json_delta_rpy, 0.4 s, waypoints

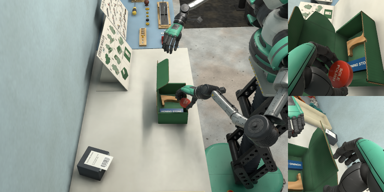R 438 -244 1092, 17 33 -93, 46 81 37, 58, tips 15 10 124, 21 83 126, 4 83 126, -12 84 121, -27 83 111. L 389 21 958, 35 -1 -94, -37 92 -15, 49, tips 15 -15 124, 21 -80 125, 3 -78 125, -12 -72 121, -28 -74 109. Base. Camera 555 1148 2085, 3 -72 -69, -100 0 -4

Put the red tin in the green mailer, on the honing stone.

{"right": {"position": {"x": 0.4, "y": -0.7, "z": 0.0}, "grip": 0.61, "index": {"index_x": -0.1, "index_y": 0.1, "index_z": 0.3}, "middle": {"middle_x": 0.0, "middle_y": 0.1, "middle_z": 0.0}, "ring": {"ring_x": 0.0, "ring_y": -0.6, "ring_z": 0.4}, "little": {"little_x": -0.9, "little_y": 3.9, "little_z": -1.8}}, "left": {"position": {"x": 14.4, "y": -67.6, "z": -16.9}, "rotation": {"roll": -4.6, "pitch": -4.1, "yaw": 19.1}, "grip": 0.36, "thumb": {"thumb_x": 1.5, "thumb_y": -21.9, "thumb_z": -3.9}, "index": {"index_x": -0.6, "index_y": 15.5, "index_z": -2.3}, "middle": {"middle_x": 0.5, "middle_y": 8.2, "middle_z": -1.9}, "ring": {"ring_x": 0.0, "ring_y": -0.5, "ring_z": 0.0}, "little": {"little_x": 0.1, "little_y": -0.2, "little_z": 0.0}}}
